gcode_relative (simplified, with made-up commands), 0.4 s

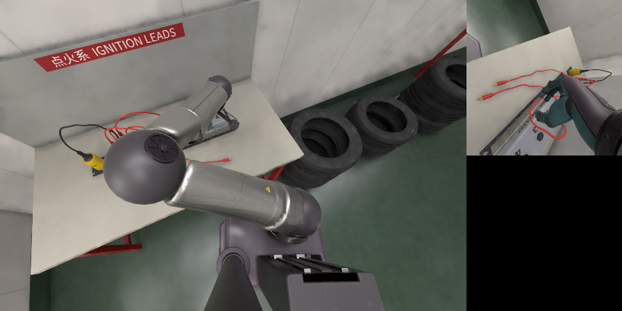R 396 266 232, 37 -1 -93, -59 77 -25, 29, tips 15 25 125, 24 69 125, 6 69 126, -10 40 66, -22 39 60. Base. Camera 3 155 837, 43 -1 -90, -2 -100 0

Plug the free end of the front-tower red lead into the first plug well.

G91 G1 X-20.3 Y-2.9 Z-26.2 A-7.2 B8.7 C12.0 S28.8
